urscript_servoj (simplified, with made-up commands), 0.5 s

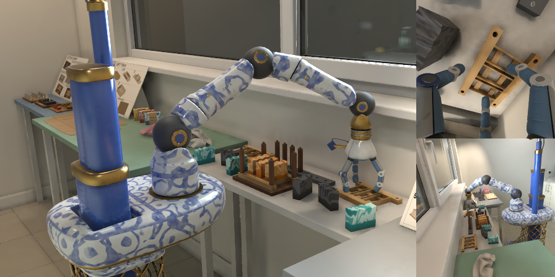R joints 7 54 -38 77 35 61 -42, 551 -271 51, 0 0 -100, 99 -14 0, 85, tips 0 -51 147, 44 25 146, -44 25 147. Torso joints 457. Base. Camera -615 -1195 627, 53 80 -27, 82 -57 -5
servoj([0.1140, 0.9405, -0.6691, 1.3402, 0.6058, 1.0683, -0.7282])
rq_move(102)
set_thumb([0.000, -0.051, 0.147])
set_index([0.044, 0.025, 0.146])
set_middle([-0.044, 0.025, 0.147])
set_torso([0.457])
set_base([0.000, 0.000, 0.0000])

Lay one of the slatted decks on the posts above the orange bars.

servoj([0.1294, 0.9894, -0.6362, 1.3524, 0.6288, 1.0022, -0.7424])
rq_move(131)
set_thumb([0.000, -0.040, 0.147])
set_index([0.035, 0.020, 0.146])
set_middle([-0.035, 0.020, 0.147])
set_base([0.000, 0.000, 0.0001])
